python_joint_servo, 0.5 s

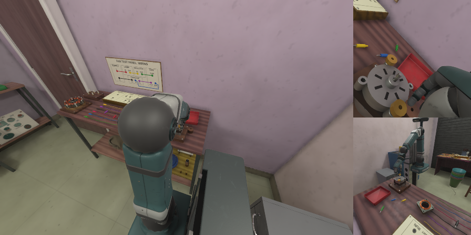R joints 86 1 126 17 0, 105 -462 121, 0 0 -100, 6 -100 0, 17, tips 14 24 124, 15 70 126, 6 44 74. Torso joints 486. Base. Head -72 39. Camera -34 91 650, 24 -74 -63, -95 -31 0
arm.servo_j([1.506, 0.014, 2.190, 0.289, 0.006])
arm.gripper.move(0.017)
arm.move_thumb(0.014, 0.024, 0.124)
arm.move_index(0.015, 0.070, 0.126)
arm.move_middle(0.006, 0.044, 0.074)
torso.move(0.486)
base.move(0.000, 0.000, 0.000)
head.move(-1.257, 0.679)

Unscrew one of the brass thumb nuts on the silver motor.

arm.servo_j([1.443, 0.007, 2.196, 0.293, -0.003])
arm.gripper.move(0.018)
arm.move_thumb(0.015, 0.024, 0.125)
arm.move_index(0.015, 0.070, 0.125)
arm.move_middle(0.006, 0.043, 0.074)
